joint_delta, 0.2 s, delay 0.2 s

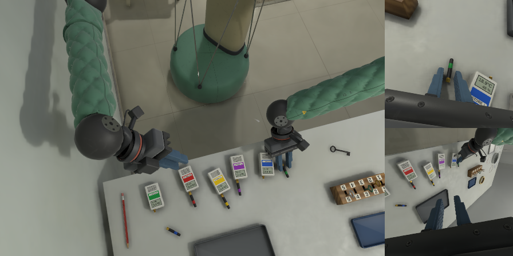R joints 73 -14 -59 56 94 -85 7, 768 452 290, -38 58 -72, -71 32 63, 22. L joints -2 97 -38 124 26 -68 -59, 508 692 16, 33 57 -75, 87 -50 0, 22. Torso joints 648. Camera 845 559 923, -25 -21 -95, -65 76 0

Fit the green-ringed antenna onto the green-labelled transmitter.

R499501500503498503499500 L500500500500501500500478
